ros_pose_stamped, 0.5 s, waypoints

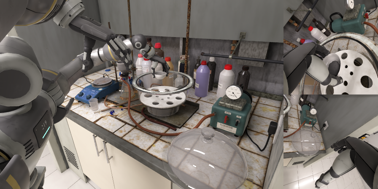R 366 4 456, 0 0 -100, 100 0 0, 81, tips 13 -10 103, 18 89 104, 3 90 105, -11 90 102, -24 88 86. L 577 452 251, 0 0 -100, -99 -12 0, 54, tips 13 -6 104, 17 -73 105, 3 -73 105, -11 -69 102, -23 -69 91. Camera 417 -397 574, 6 89 -45, 99 -10 -6
right_pose: {position: {x: 0.3656, y: 0.0045, z: 0.4555}, orientation: {x: -0.707, y: -0.707, z: 0.000, w: 0.001}}
right_gripper: {position: 0.0806}
right_thumb: {thumb_x: 0.0125, thumb_y: -0.0103, thumb_z: 0.1033}
right_index: {index_x: 0.0178, index_y: 0.0890, index_z: 0.1043}
right_middle: {middle_x: 0.0033, middle_y: 0.0896, middle_z: 0.1053}
right_ring: {ring_x: -0.0106, ring_y: 0.0899, ring_z: 0.1022}
right_little: {little_x: -0.0237, little_y: 0.0878, little_z: 0.0858}
left_pose: {position: {x: 0.5767, y: 0.4517, z: 0.2510}, orientation: {x: 0.748, y: -0.664, z: 0.001, w: 0.002}}
left_gripper: {position: 0.0539}
left_thumb: {thumb_x: 0.0134, thumb_y: -0.0065, thumb_z: 0.1043}
left_index: {index_x: 0.0171, index_y: -0.0728, index_z: 0.1053}
left_middle: {middle_x: 0.0033, middle_y: -0.0731, middle_z: 0.1053}
left_ring: {ring_x: -0.0108, ring_y: -0.0690, ring_z: 0.1023}
left_little: {little_x: -0.0231, little_y: -0.0693, little_z: 0.0914}

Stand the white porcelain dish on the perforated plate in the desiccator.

right_pose: {position: {x: 0.3652, y: 0.0044, z: 0.4559}, orientation: {x: -0.707, y: -0.707, z: 0.000, w: 0.001}}
left_pose: {position: {x: 0.5967, y: 0.4989, z: 0.1630}, orientation: {x: 0.751, y: -0.660, z: 0.001, w: -0.001}}
left_gripper: {position: 0.0396}
left_thumb: {thumb_x: 0.0129, thumb_y: -0.0161, thumb_z: 0.1046}
left_index: {index_x: 0.0168, index_y: -0.0662, index_z: 0.1053}
left_middle: {middle_x: 0.0034, middle_y: -0.0696, middle_z: 0.1054}
left_ring: {ring_x: -0.0106, ring_y: -0.0677, ring_z: 0.1022}
left_little: {little_x: -0.0231, little_y: -0.0691, little_z: 0.0914}
